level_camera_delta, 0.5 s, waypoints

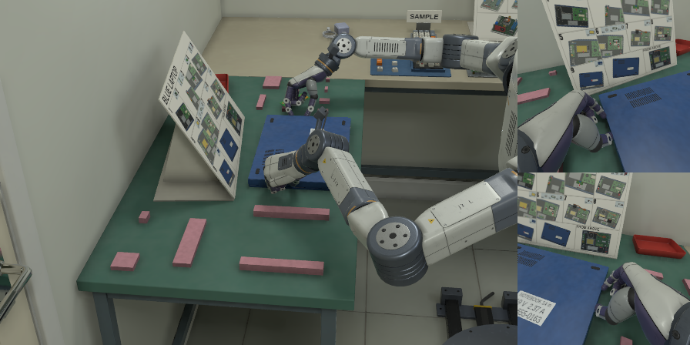R 80 902 1786, -11 85 -52, -99 -3 16, 16, tips 12 25 124, 15 69 125, 6 43 74, -10 40 66, -22 39 59. L 26 903 1437, 5 85 52, 99 2 -13, 17, tips 12 -24 124, 15 -67 125, 6 -43 74, -10 -40 66, -22 -39 60. Base. Camera 929, -2 52 85, 100 4 0

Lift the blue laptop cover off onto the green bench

R499500488502498521501t506499500i500500500m500500500r500500500l500500500 L504498509504501521499t505499500i500499500m500500500r500500500l500500500 B500500500
